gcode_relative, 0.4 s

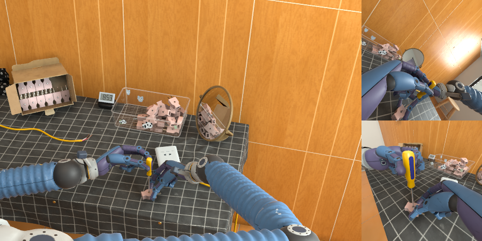R 677 -294 628, -31 56 -77, 88 47 -1, 15, tips 17 20 145, 16 61 142, 7 37 67, -9 32 59. L 669 -275 744, -8 -100 -1, -100 8 -3, 13, tips 17 -27 145, 24 -55 142, 7 -55 143, -9 -29 61. Camera -521 -616 1936, 76 15 -64, 22 -97 3

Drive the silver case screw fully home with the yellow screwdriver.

T1 G91 G1 X0.0 Y-0.1 Z0.0 A0.0 B0.0 C0.0 S0.0
T2 G91 G1 X2.1 Y-0.4 Z-0.3 A0.1 B-0.1 C-14.1 S0.1
